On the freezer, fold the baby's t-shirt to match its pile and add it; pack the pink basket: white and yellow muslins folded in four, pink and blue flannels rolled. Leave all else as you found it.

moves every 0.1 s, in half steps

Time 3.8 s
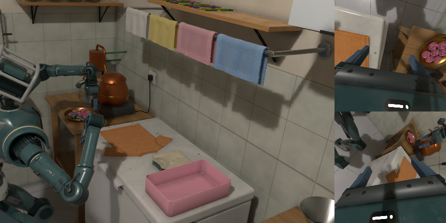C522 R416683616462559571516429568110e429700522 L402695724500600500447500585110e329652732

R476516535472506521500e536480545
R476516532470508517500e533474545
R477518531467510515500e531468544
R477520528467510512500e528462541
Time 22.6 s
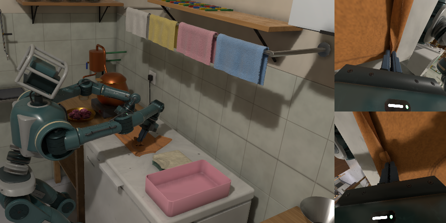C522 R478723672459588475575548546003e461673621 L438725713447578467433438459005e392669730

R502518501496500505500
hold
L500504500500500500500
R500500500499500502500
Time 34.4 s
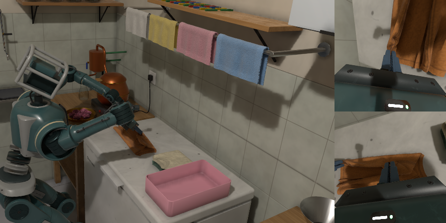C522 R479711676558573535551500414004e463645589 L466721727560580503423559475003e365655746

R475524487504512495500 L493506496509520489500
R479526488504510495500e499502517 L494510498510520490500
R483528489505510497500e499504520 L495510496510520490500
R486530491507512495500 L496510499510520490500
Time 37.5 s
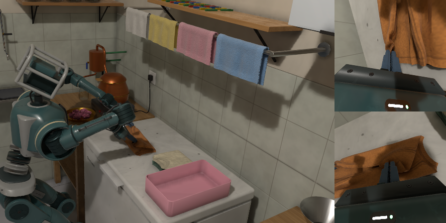C522 R473722673568567530538503408004e464649597 L464724726570571496429570504003e359660750

R506480502497494503500 L502498501
R513460506493488505500 L502494501
R519454508491486505500 L502492501
R521458509491486505500e491476477 L500494503
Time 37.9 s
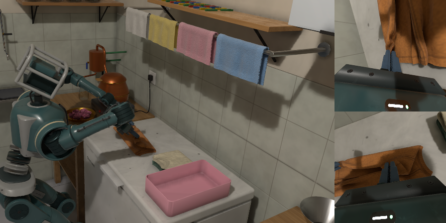C522 R476714675563571532546499411004e463646592 L464723726570571496429570504003e359659750

R522462511491486505500 L500494503
R524466512491486505500 L500494503
R524474512493486505500 L502494501
R527480512493486505500 L502496501
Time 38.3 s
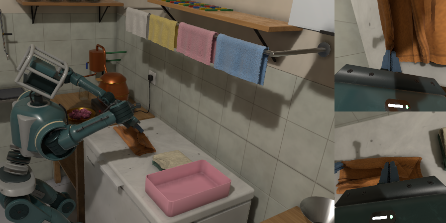C522 R482708677556575534555496417004e462643589 L464722727570571496429570504003e358659750

R530486514491488505500 L502496501
R534492518492488506500 L500496503
R541496523492486506500 L500496503
R548496524492488506500
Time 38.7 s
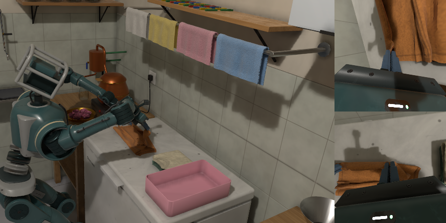C522 R490706681549580534563494423004e463645589 L465721727570571496429570504003e358658750

R550496528492488506500 L502498501
R548498527494488508500 L499498502
R545498524494486508500 L499498502
R539498519493486505500
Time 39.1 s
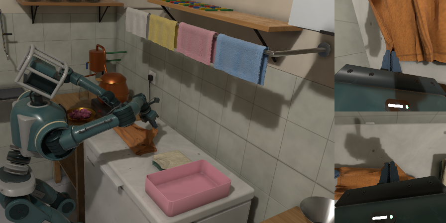C522 R501705687541584534571494430004e465650594 L464721728570571496429570504003e358658750

R525498513493488505500
R512498507496492502500 L499500502
R497500497501500496500e495488496
R480500489503506490500e491476485 L499498502
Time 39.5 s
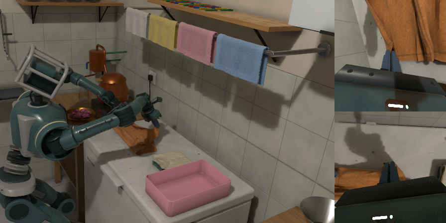C522 R502705688541585534573492432004e465651596 L464721728570571496429570504003e357658750

R465500479504510485500 L499498502
R458502476506510487500 L499500502
R456504474506510487500
R458504476506510487500 L500504500
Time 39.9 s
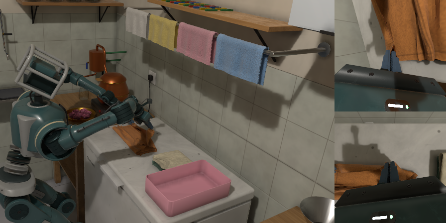C522 R493706682552578534567487426004e463645592 L464721728570571496429570504003e357658750

R464508478508508491500 L499504502
R470512483508506494500 L499504502
R473522486509506495500 L497504500
R475528487509506495500 L497504500
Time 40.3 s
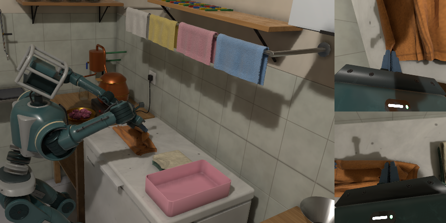C522 R486709679558573536562489422004e463644589 L464721728570571496429570504003e357659750

R476536485508506496500 L497506500
R476542485508506496500
R479546488509506495500e509518508 L499506502
R480544489509506495500e508520512 L499506502
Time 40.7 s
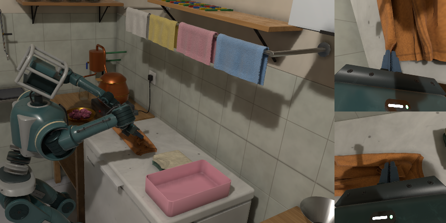C522 R481718676562568538558493419004e465648589 L463723728570571496429570504003e357659751

R487528494e506512505
hold
R500500500500500500500
hold
L500500500
R500500500500500500506 L500500500500500500505
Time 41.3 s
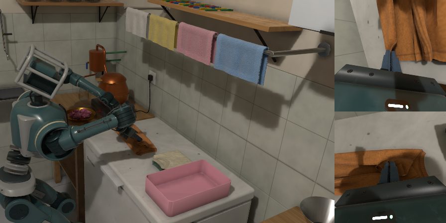C522 R480721675563567539557493418004e465649590 L463723728570571496429570504003e357660751

L500498500
R500500500500500500511 L500496500500500500508
L500494500
R500500500500500500510 L500494500500500500508
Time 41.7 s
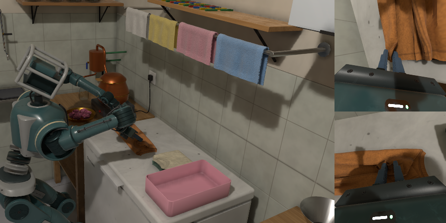C522 R480721675563567539557493418023e465649590 L463722728570572496429570504019e357659751

L500494500
R498496499500500500503 L497492500
R486480491 L484478500e482486500
R474464484 L470464501500500500504e466480503
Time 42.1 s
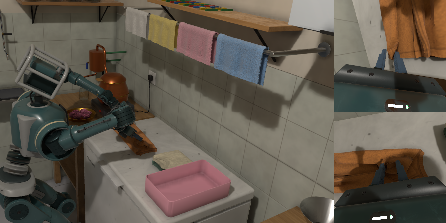C522 R478718674563567539557494418030e465648589 L461718728570571496429570504026e355658751

R468458479 L465458502e456482506
R470462483 L463460504503500500500
R476476507498502506500 L459466513513504500500
R483488530494502513503 L452468523524510502504
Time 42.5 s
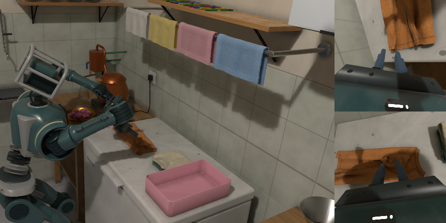C522 R472711672562568538557494418030e462643587 L453711730570571498429570508026e345655752

R486494543492502516500 L447470529529510503500e445504507
R486494543493502515500 L447470529530510504500e445510507
R484494541493502515500 L447470529530510504500
R484494541493502515500e488496542 L447470529530510504504
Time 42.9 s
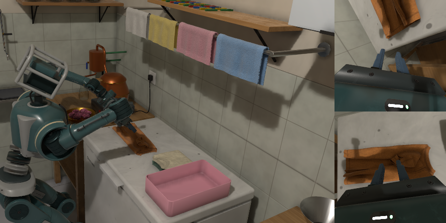C522 R469710682553578533556496417033e461643596 L440703737568572511429563531034e333656753

R484494541493504515500 L449470530532510503500
R484494541493504515500 L450470529532510503500
R484496541493502515500 L449470528530510504500
R484494541493502515503 L449470528529510503504
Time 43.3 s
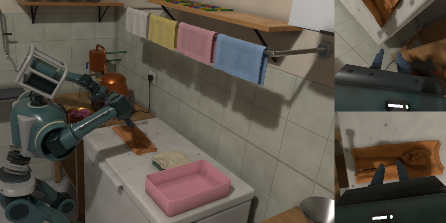C522 R465708692544586527555498416033e459643605 L429697743568570522431551550038e321658752

R484494541493502515500 L450468529529510503500
R484494541493502515500 L450468529530510504500
R485492540493502515500 L450468529532510503500
R485494537494502513500 L451470527529510503500
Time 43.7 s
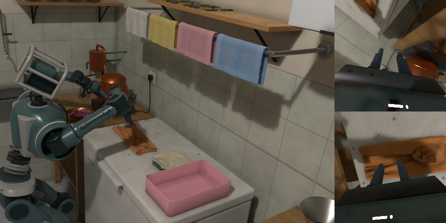C522 R462707701534592521553499415036e456646615 L417690749569565532434537566038e309665751

R491496524498502509500 L472482516516506503500
L491494505
R503500500500500500500
hold
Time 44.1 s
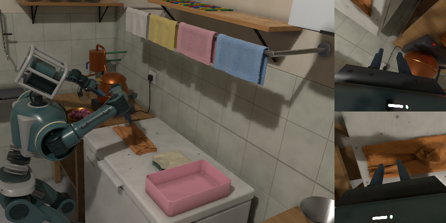C522 R461706703532593520553500415036e455647618 L415688751569564534435533569038e306668751

R497502503
R494512516497502503500
R493524531496502507500
R491530539495502509500
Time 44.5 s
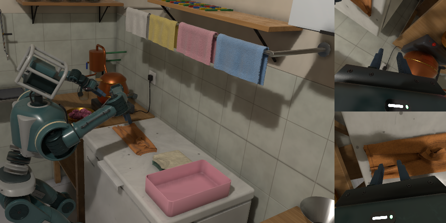C522 R460710707529594518552500414036e454650622 L415688751569564534435533568038e306668751

R490530541496504507500
R490528541496504507500
R491528539495504509500
R491528539495504506500
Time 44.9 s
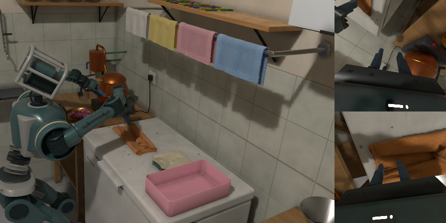C522 R458716716523596513549500413036e449657633 L415688751568564534435533568038e306668751

R490528541495504506500
R491528539496504507500
R491526536496502507500
R493516521
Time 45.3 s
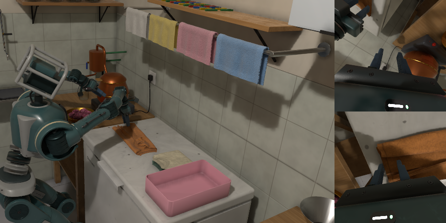C522 R456722724519598509547500412036e440665643 L415688751568564534435533568038e306668751

R496504507
L501500498
hold
R501502498
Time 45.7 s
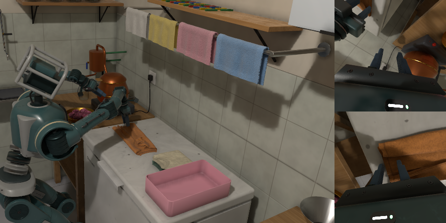C522 R456722724519598510547500412036e439666644 L415688750569564534435533568038e306667751

R501514496502502501500
R499526494
R498522496
R500512500
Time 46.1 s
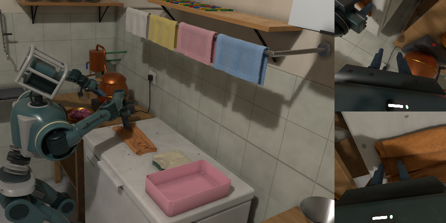C522 R456726723518598510547500411036e441667643 L415688750569564534435533568038e306667751

R503506500
R503506500499500502497
R502506501
R500506500500500500500
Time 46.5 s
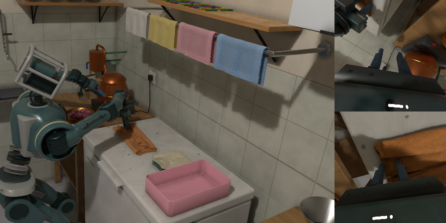C522 R456727723518598510546500411033e440668644 L415688750569564534435533568038e306667751

hold
R500506500
hold
R500506500498500499503
hold
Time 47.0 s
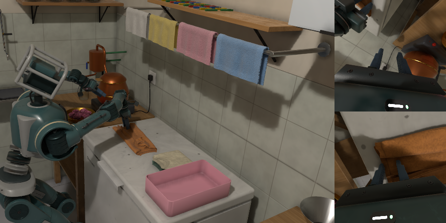C522 R456727723518598510546501411036e441668643 L415688750569564534435533568038e306667751

hold
R500506500499500502497
hold
hold
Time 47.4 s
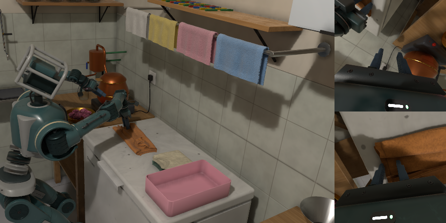C522 R456727723518598510546501411033e441668644 L415688750569564534435533568038e306668751

hold
hold
R500508500500500500496
R501508498
R501506496498500499495
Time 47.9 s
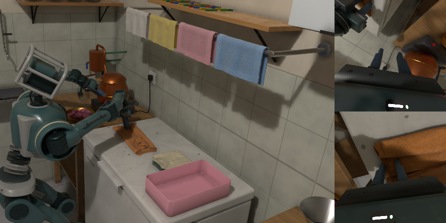C522 R456727723518598510546501411025e441668643 L415688750569564534435533568038e306667751

R502506494
R502508494500500500495
R504508495
R504506495497500500494
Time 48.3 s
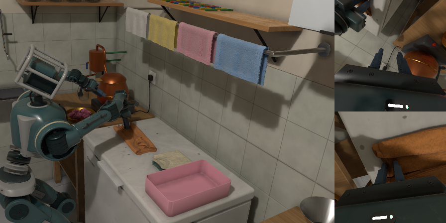C522 R457727722518598511546501411015e442667642 L415688750569564534435533568038e306667751

R502506494
R501508496500500500496
R501508496
R502506494498500499497
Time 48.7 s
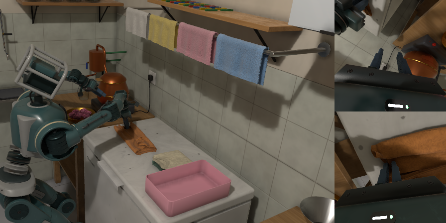C522 R457727722518598511546501411006e443667642 L415688750569564534435533568038e306667751

R504506495
R504508495
R502508494
hold
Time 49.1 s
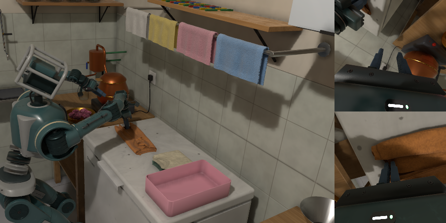C522 R458727721519598510546500411005e444667641 L415688750569564534435533568038e306667751

hold
R501506498
hold
R501508498
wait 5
R501488498502498504500
R502476494506498508500
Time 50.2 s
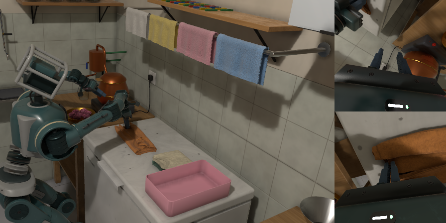C522 R458725721517598512547503412005e444666640 L415688751569564534435533568038e306668751

R505468491509498508495
R506464489509498508500
R507462485508500509500
R511464480508500509500
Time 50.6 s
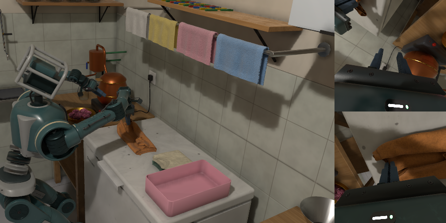C522 R459717717510598518547511412003e450662634 L415688750569564534435533568038e306667751

R512466476509498508500
R513466475509498508500
R514470470508498509500
R517470467508498509500
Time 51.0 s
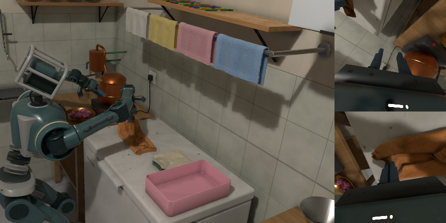C522 R462710711504597525547520414003e456659624 L415688750569564534435533568038e306668751

R519472464509498508500
R521474463509500508500
R522478461508500509500
R522480458506498508500
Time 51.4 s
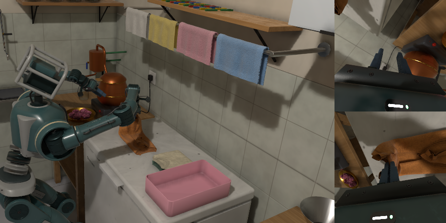C522 R467705703498595531546529416003e462658613 L415688750569564534435533568038e306668751

R521482455508498509500
R524484455509498508500
R525490454509498508500
R523492454508498509500
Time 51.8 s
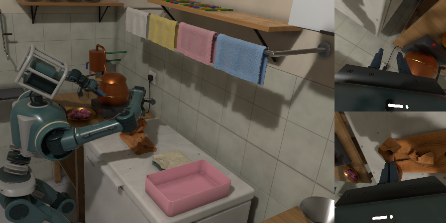C522 R472702693492592538545537419003e467659600 L415688750569564534435533568038e306668751

R524494452508500509500
R525496454509500508500
R524500455509498508500
R523504454508498509500
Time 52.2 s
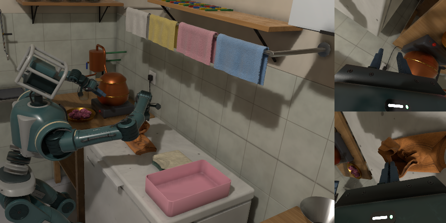C522 R477701682487589544543545422003e470663587 L415688750569564534435533568038e306668751

R521506455508498509500
R522510458508498509500
R520514460508498509500
R521516463509498508500
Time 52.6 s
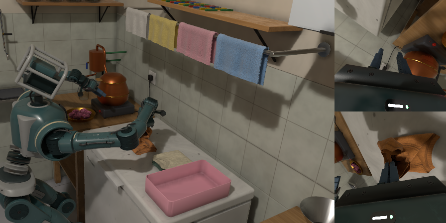C522 R482704673480585549541552426003e471668577 L415688750569564534435533568038e306668751

R519518464509500508500
R517520467508500509500
R515522469509498508500
R516526471509498508500e497518472
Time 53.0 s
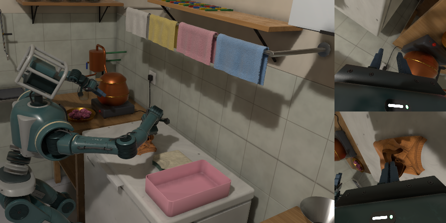C522 R486708666475580554539560430003e471674569 L415688750569564534435533568038e306668751

R512528476509498508500
R509530479509498508500
R508532484508498509500
R507534488508500509500
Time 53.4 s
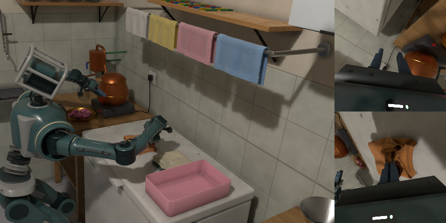C522 R488715662470575559535566434003e470678564 L415688750569564534435533568038e306668751

R505534491509500508500
R502532494508500506500
R500520497505500504500
R500508500
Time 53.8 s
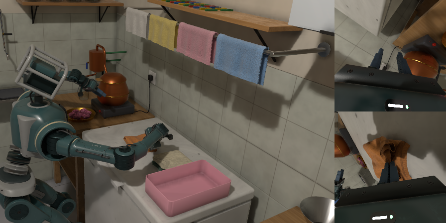C522 R488721660467571562533571437003e470683561 L415688750569564534435533568038e306668751

hold
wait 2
R502500494
R506500489
R509500486
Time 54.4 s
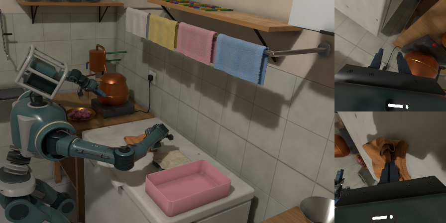C522 R489721659467571562533570437003e469683561 L415688750569564534435533568038e306668751

R507500488500498500510
R504498493500498500506
R501496496500500500507
hold
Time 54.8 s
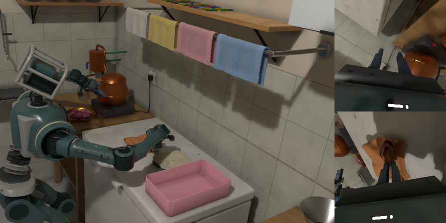C522 R490720657467571562533570437009e469683560 L415688750569564534435533568038e306668751

R500496500500500500517
R500496500
R503492497
R509480486
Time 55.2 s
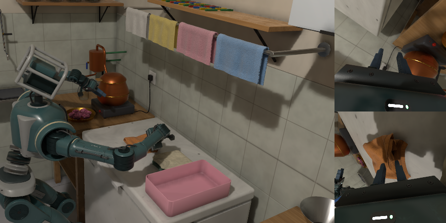C522 R490719657467571562533570437026e469683560 L415688750569564534435533568038e306668751

R513468475
R514462470
R513462475498500499507
R500472500489500494500
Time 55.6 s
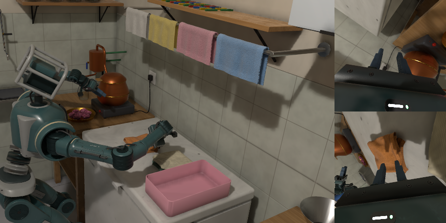C522 R493711651467571562534570437028e468680557 L415688750569564534435533568038e306668751

R486482527480502486509
R478486539477502484500
R478486539476502482504
R478488536474502484500
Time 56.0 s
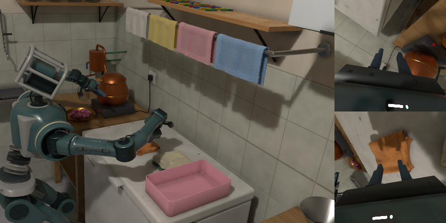C522 R489708659476584550540555426041e470673565 L415688750569564534435533568038e306668751

R477486538474502484505
R477486538476500482500
R479486537477500484504e497454560
R479486537476502482500e494454567
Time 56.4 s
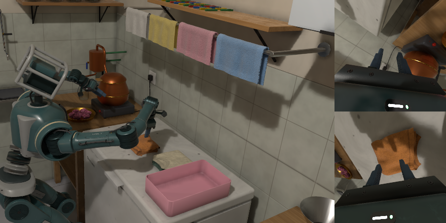C522 R484705667487594533545535418050e470664578 L415688750569564534435533568038e306667751

R478484536476502482505
R477484538476500482500
R479482537477502484505
R478482536476502485500
